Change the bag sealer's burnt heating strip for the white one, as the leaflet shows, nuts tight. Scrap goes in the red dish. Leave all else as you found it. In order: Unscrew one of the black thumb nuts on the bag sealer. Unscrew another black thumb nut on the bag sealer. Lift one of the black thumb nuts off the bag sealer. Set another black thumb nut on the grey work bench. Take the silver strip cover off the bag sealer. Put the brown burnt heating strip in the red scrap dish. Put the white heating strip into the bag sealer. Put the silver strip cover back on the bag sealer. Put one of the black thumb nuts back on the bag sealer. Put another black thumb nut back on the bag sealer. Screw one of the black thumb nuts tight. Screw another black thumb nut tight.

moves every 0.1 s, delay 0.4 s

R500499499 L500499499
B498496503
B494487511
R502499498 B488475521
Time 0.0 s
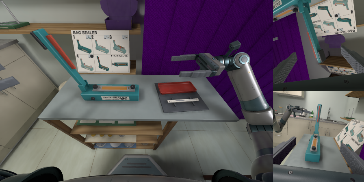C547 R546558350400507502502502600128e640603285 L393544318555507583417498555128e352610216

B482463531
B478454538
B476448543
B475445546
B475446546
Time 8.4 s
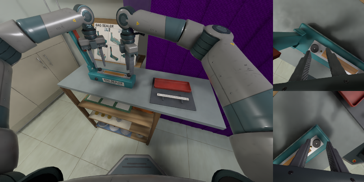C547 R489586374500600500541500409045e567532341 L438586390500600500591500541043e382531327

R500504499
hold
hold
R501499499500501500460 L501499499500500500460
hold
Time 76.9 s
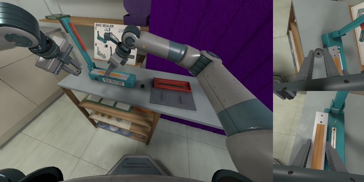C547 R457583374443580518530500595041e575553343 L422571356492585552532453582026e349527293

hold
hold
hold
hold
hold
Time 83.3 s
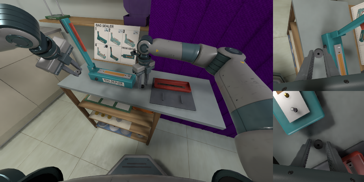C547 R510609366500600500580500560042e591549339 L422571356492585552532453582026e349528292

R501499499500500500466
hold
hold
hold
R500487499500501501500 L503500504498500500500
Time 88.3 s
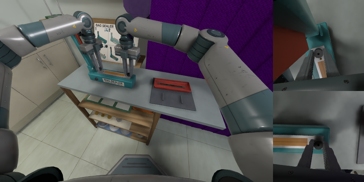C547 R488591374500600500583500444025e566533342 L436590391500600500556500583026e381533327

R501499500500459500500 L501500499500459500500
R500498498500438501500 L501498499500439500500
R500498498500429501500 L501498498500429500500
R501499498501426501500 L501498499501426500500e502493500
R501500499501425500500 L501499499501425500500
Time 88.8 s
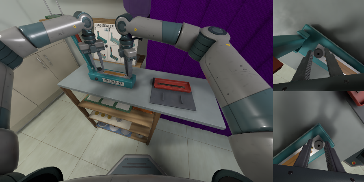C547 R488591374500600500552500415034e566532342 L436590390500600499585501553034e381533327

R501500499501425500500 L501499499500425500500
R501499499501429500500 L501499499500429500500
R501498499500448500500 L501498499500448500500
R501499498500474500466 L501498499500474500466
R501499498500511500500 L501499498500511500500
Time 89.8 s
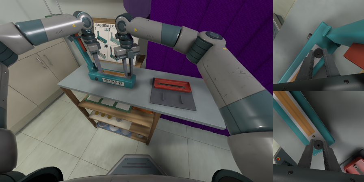C547 R488590374500600500592500539025e566536342 L436590390500600500461500592026e381530326

R501499499499575500500 L501499499500575500500
R500499499499571500500 L501499499500571500500
R500499499500552500500 L501499499500552500500
R500499499500526500510 L501498499500526500510
R500499499500489500509 L501498499500489500508
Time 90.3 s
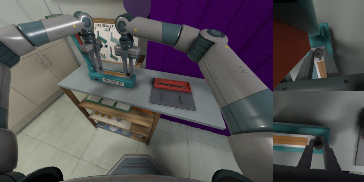C547 R488590374500600500583500445025e566533342 L436590390500600500555500583026e381532327

R500499499500459500500 L501499499500458500500e502495500
R501499499500438500500 L501499499500438500500
R501498499500429500500 L501498499500429500500
R501498499500426501500 L501498499500426500500
R501499499500425501500 L501499499500425500500
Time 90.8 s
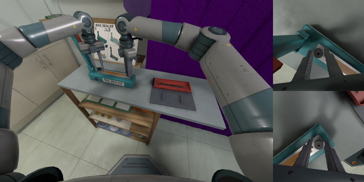C547 R488590374500600500552500415034e566533342 L436590390500600500585500553034e381533327

R501500499501425501500 L501499499500425500500
R501499499501429500500 L501499499500429501500e502493499
R501499498501448500500 L501498499501448501500
R501499498500474500466 L501498499501474500466
R501499499500511500500 L501499498500511500500
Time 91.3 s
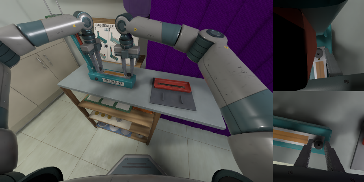C547 R488590374500600499600500496034e566535342 L436590390500600499504501600034e381531327

R501499499500542500500 L501499499500542500500
R501499499500562500500 L501499499500562500500
R501499499500571500500 L501499499500571500500
R501499499500574500500 L501499499500574500500
R501499499500575500500 L501499499500575500500e502506503
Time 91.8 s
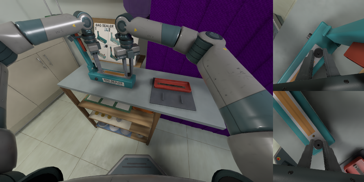C547 R488590374500600500592500539025e566536342 L436590390500600500461500592026e381530326

R501499499499575500500 L501499499500575500500
R501499499499571500500 L501499499500571500500
R501499499500552500500 L501499499500552500500
R501499499500526500510 L501499499500526500510
R500499499500489500509 L501499499500489500508
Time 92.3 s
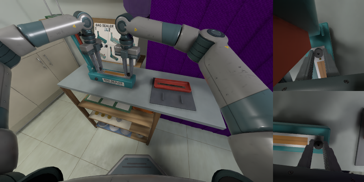C547 R488590374500600500583500445025e566533342 L436590390500600500555500584026e380532327

R500499499500459500500 L501499499500459500500
R501499499500438500500 L501499499500438500500e503495501
R501499499500429501500 L501499499500429500500
R501499499500426501500 L501498499500426500500
R501499499501425501500 L501499499500425500500
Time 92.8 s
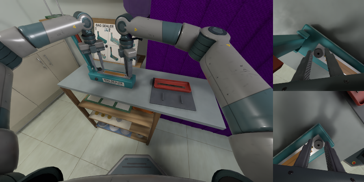C547 R488591374500600500552500415034e566533342 L436590390500600500585500553034e380533327

R501499499501425500500 L501499499500425500500e503493500
R501499499501429500500 L500499499500429500500
R501499499501448500500 L501498499500448500500
R501499499500474500466 L501498499500474500466
R501499499500511500500 L501499499500511500500
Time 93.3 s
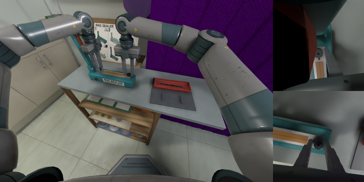C547 R488591374499600500600501496034e566535342 L436590390500600500504500600034e381531327

R501499499500542500500 L501499499500542500500
R501499499500562500500 L501499499501562500500
R501499499500571500500 L501499499500571500500
R501499499499574500500 L501499499500574500500
R501499499499575500500 L501499499500575500500e501504501
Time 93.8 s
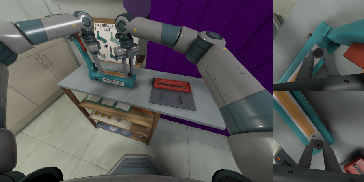C547 R488590374500600500592500539025e566535342 L436590390500600499461501592026e381530326

R501499499499575500500 L501499499500575499500
R501499499500571500500 L501499499500571499500
R501499499500552500500 L501499499500552500500
R500499499500530500500 L501499499500530500500
hold
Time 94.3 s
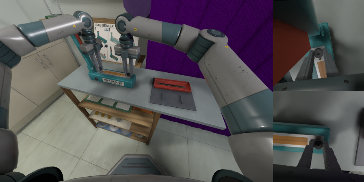C547 R488590374500600500583500445025e566533342 L436590390500600500555501583026e381532327

hold
hold
hold
hold
R500499499500476500510 L501499499500477500510
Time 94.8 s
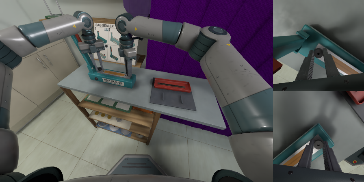C547 R488590374500600500541500409025e566532342 L436590390500600500591501541026e381533327

R500499499500453500509 L501499499500453500508
R501499499500435500500 L501499499500435500500
R501499499500428500500 L501498499501428500500e502496501
R501499499501426501500 L501498499501426500500
R501500499501425501500 L501498499501425500500
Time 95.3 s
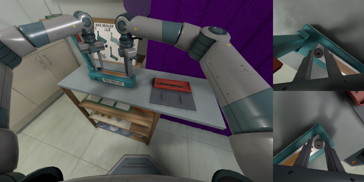C547 R488590374500600500558500418035e566532342 L436590390500600499581501558033e381533327

R502500499501425501500 L501499499500425500500e503495501
R501499499501428500500 L501499499500429500500
R501499499500448500500 L501499499500448500500
R501499499500474500466 L501499499500474500466
R501499499500511500500 L501499499500511500500
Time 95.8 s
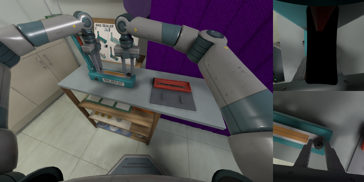C547 R488591374499600500600501506034e566535342 L436590390500600500493500600034e381531327

R501499499500542500500 L501499499500542500500e502503502
R501499499500562500500 L501499499500562500500
R501499499500571500500 L501499499500571500500
R501499499499574500500 L501499499500574500500
R501499499499575500500 L501499499500575500500
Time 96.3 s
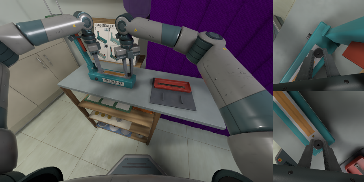C547 R488590374500600500595500531025e566536342 L436590390500600499468501595025e381530326

R501499499499575500500 L501499499500575499500e502506503
R501499499500571500500 L501499499500571499500
R500499499500552500500 L501499499500552500500
R500499499500526500510 L501499499500526500510
R500499499500489500509 L501499499500489500509
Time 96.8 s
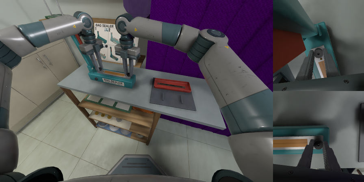C547 R488591374500600500577500436025e566533342 L436590390500600500564500577025e381533327

R501499499500458500500 L501499499500459500500
R501499499500438500500 L501499499500438500500e502496500
R501499499500429500500 L501498499500429500500
R501499499501426500500 L501498499500426500500
R501499499501425500500 L501498499500425500500
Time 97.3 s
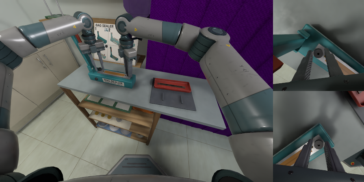C547 R488591374500600500559500419034e566533342 L436591390500600500581500559034e381533327

R501499499501425501500 L501499499500425500500
R501499499500429501500 L501499499500428501500e502493499
R501499499500448500500 L501499499500448501500
R501499499500474500466 L501498499501474500465
R501499499500511500500 L501499499501511500500
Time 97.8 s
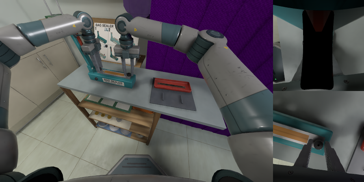C547 R488590374500600500600500507034e566535342 L436590390500600499494501600034e381531327

R501499499500542500500 L501499499500542500500
R501499499500562500500 L501499499500562500500
R501499499500571500500 L501499499500571500500
R501499499500574500500 L501499499500574500500
R501499499500575500500 L501499499500575500500e501506502
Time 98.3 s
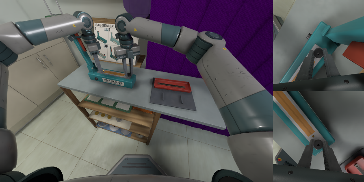C547 R488590374500600500595500532025e566536342 L436590390500600499468501595025e381530326

R501499499500575500500 L501499499500575499500
R501499499500572500500 L501499499500571499500
R500499499500552500500 L501499499500552500500
R500499499500526500510 L501499499500526500510
R500499499500489500509 L501499499500489500509
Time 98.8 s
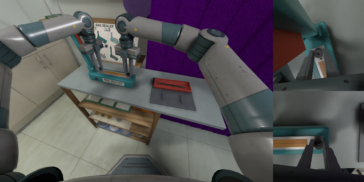C547 R488591374500600500577500436025e566533342 L436590390500600500563500577025e381533327

R501499499500458500500 L501499499500459500500e502496500
R501499499500438500500 L501499499500438500500
R501499499500429501500 L501498499500429500500
R501499499500426501500 L501498499500426500500
R501500499501425501500 L501499499500425500500
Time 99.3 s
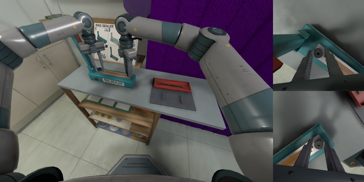C547 R488591374500600500559500419034e566533342 L436591390500600499581500559034e381533327

R501499499501425500500 L500499499500425501500
R501499499501429500500 L500499499500429501500e502495500
R501499498501448500500 L501498499501448501500
R501499499500474500466 L501498499501474500466
R501499499500511500500 L502499499500511500500
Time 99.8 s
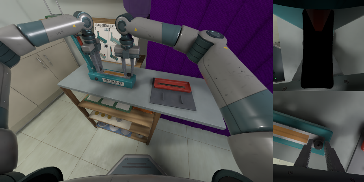C547 R488590374500600500600501506034e566535342 L436590390500600499493501600034e381531327

R501499499500542500500 L501499499500542500500
R501499499500562500500 L501499499500562500500
R501499499500571500500 L501499499500571499500e501506502
R501499499500574500500 L501499499500574499500
R501499499500575500500 L501499499500575500500
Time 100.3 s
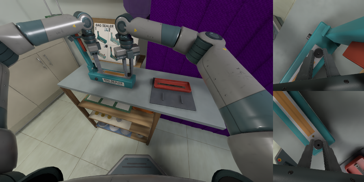C547 R488591374500600500595500532025e566536342 L436590390500600500468500595025e381530327

R501499499499575500500 L501499499500575500500
R501499499499571500500 L501499499500571500500
R501499499500552500500 L501499499500552500500
R501499499500526500510 L501499499500526500510
R500499499500489500509 L501499499500489500508e503499502
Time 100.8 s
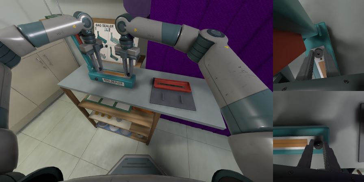C547 R488591374500600500577500436025e566534342 L436590390500600500564500577025e380533327

R500499499500459500500 L501499499500459500500
R500499499500438500500 L501499499500438500500
R501499499501429501500 L501499499500429500500e502495500
R502499499501426501500 L501499499500426500500
R502500499501425500500 L501498499500425500500
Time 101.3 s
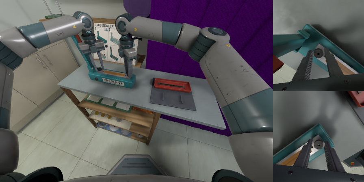C547 R488591374500600500559500419034e566533342 L436590390500600500581500559033e381533327

R501499499501425500500 L501498499500425500500
R500499499500429500500 L501499499500429500500e502494500
R500499499500448500500 L501499499500448500500
L501498499500470500500
hold
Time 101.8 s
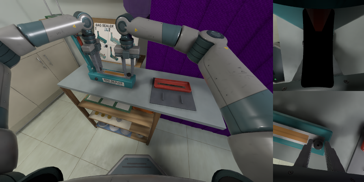C547 R488591374500600500600500507034e566535342 L436590390500600499494501600033e381531327

hold
hold
hold
hold
R502499499500523500466 L501499498501523500466
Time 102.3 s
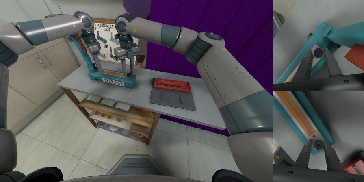C547 R488591374500600500587500550034e566536342 L436590390500600499450501586033e381530326

R502499499500546500500 L501499498501547500500
R501499499500564500500 L501499499500565500500
R501499499500572500500 L501499499500572500500
R501499499500574500500 L501499499500574500500
R501499499500575500500 L501499499500575500500e502505502
R501499499500575500500 L501499499500575500500
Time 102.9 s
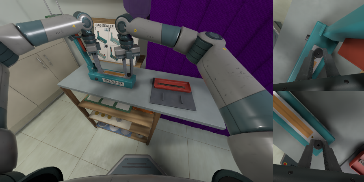C547 R488591374500600500599500514025e566536342 L436590390500600499486501599025e381531326

R501499499499572500500 L501499499500572500500
R500499499499552500500 L501499499500552500500
R500499499500526500510 L501499499500526500510
R500499499500489500509 L501499499500489500509
R500499499500458500500 L501499499500459500500
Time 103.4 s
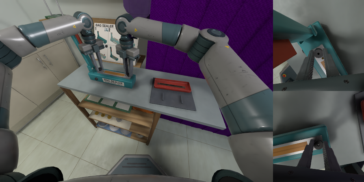C547 R488591374500600500563500422025e566533342 L436590390500600499578501563025e381533327

R501499499500438500500 L501499499500438500500e502495500
R501499499500429500500 L501499499501429500500
R501499499501426500500 L501498499501426500500
R501499499501425500500 L501498499500425500500
R501499499501425501500 L501499499500425500500
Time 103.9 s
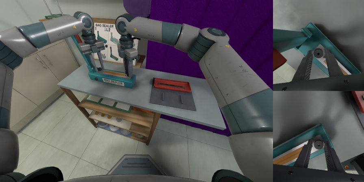C547 R488591374500600500572500431034e566534342 L436591390500600499569501572034e381533327

R501499499500429501500 L501499499500428500500
R502499499500448500500 L501499499500448501500e503496501
R501499499500474500466 L501499499500474500466
R501499498500511500500 L501499499500511500500
R501499499500542500500 L501499499500542500500
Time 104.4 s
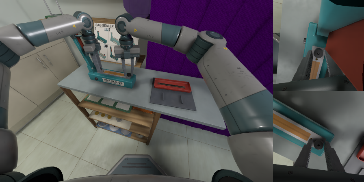C547 R488591374499600500597501526034e566536342 L436590390500600499474501596034e381531326

R501499499500562500500 L501499499500562500500
R501499499500571500500 L501499499500571500500e501504501
R501499499500574500500 L501499499500574500500
R501499499499575500500 L501499499500575500500
R501499499499575500500 L501499499500575499500
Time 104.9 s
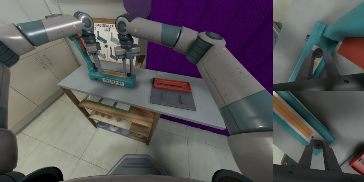C547 R488591374500600500599501514025e566536342 L436591390500600499486501599025e381531327

R501499499499571500500 L501499499500571499500
R500499499500552499500 L501499499500552499500
R500499499500526499510 L501499499500526500510
R500499499500489500509 L501499499500489500509
R501499499500459500500 L501499499500459500500
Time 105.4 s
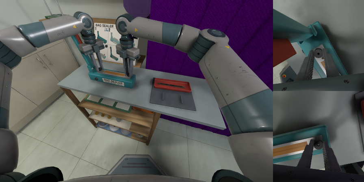C547 R488591374499600500563500422025e567533342 L436591390500600500578500563025e380533327

R501499499500438500500 L501498499500438500500e502495500
R501499499500429500500 L501498499500429500500
R501499499501426500500 L501498499500426500500
R501499499501425500500 L501499499500425500500
R501499499501425500500 L501499499500425501500
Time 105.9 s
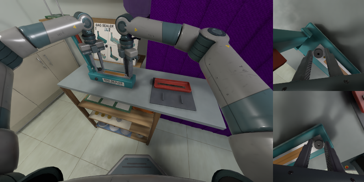C547 R488591374499600500572500431034e566533342 L436591390500600499569501572034e381533327

R501499499500429500500 L501499499500429501500e502495500
R501499498500448500500 L501499499501448501500
R501499499500474500466 L501498499501474500466
R501499499500511501500 L501499499501511500500
R501499499500542500500 L501499499500542500500
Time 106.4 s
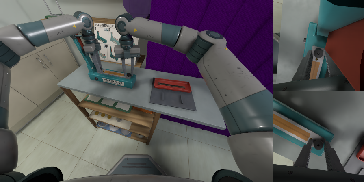C547 R488591374500600500597500526034e566536342 L436591390500600499474501596034e381531327

R501499499500562500500 L501499499500562500500
R501499499500571500500 L501499499500571500500e502505502
R501499499500574500500 L501499499500574500500
R501499499500575500500 L501499499500575500500
R501499499500575500500 L501499499500575499500
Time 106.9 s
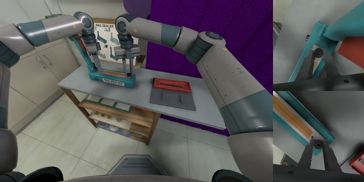C547 R488591374500600500599500514025e566536342 L436591390500600500486500599025e381531327

R501499499500571500500 L501499499500571499500
R500499499500552500500 L501499499500552500500
R500499499500526500510 L501499499500526500510
R500499499500489500509 L501499499500489500509e502498501
R500499499500458500500 L501499499500458500500
